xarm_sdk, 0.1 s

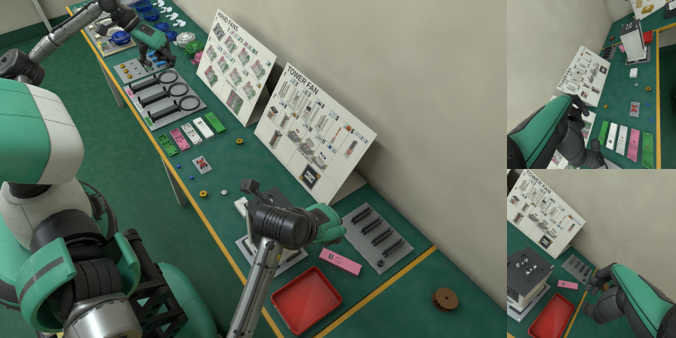R 449 -361 333, 1 0 -100, 100 5 1, 19, tips 15 30 124, 23 64 125, 6 64 125, -10 40 66, -22 39 60. L 454 360 333, 0 0 -100, -67 74 0, 29, tips 16 -16 107, 16 -77 108, 6 -44 74, -10 -40 66, -22 -39 60. Base. Camera 183 -573 985, 33 52 -79, 82 -58 -4
right.set_servo_cartesian([449.5, -361.1, 333.1, 179.6, 0.1, 92.8])
right.set_gripper_position(171)
right.move_thumb(15.3, 29.7, 124.4)
right.move_index(23.4, 64.0, 125.2)
right.move_middle(6.3, 64.0, 125.3)
right.move_ring(-9.5, 40.2, 66.0)
right.move_little(-21.7, 38.7, 59.9)
left.set_servo_cartesian([454.2, 360.0, 333.3, 179.9, 0.0, -138.1])
left.set_gripper_position(254)
left.move_thumb(16.1, -16.5, 107.0)
left.move_index(16.2, -76.7, 107.8)
left.move_middle(6.4, -43.7, 74.2)
left.move_ring(-10.2, -40.1, 66.0)
left.move_little(-21.6, -38.7, 59.9)
base.move(0.0, 0.0, 0.0)

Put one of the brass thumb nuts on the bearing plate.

right.set_servo_cartesian([449.4, -362.5, 332.7, 179.6, 0.0, 92.8])
right.set_gripper_position(172)
right.move_thumb(15.3, 29.6, 124.4)
right.move_middle(6.3, 63.6, 125.4)
right.move_little(-21.5, 38.6, 59.9)
left.set_servo_cartesian([454.0, 358.7, 333.8, 179.8, 0.1, -138.1])
left.set_gripper_position(255)
left.move_thumb(15.9, -16.3, 106.9)
left.move_index(16.2, -76.8, 107.8)
left.move_middle(6.5, -43.7, 73.7)
left.move_ring(-10.3, -40.2, 65.2)
left.move_little(-21.4, -38.6, 59.9)
base.move(-4.6, 39.6, -1.0)
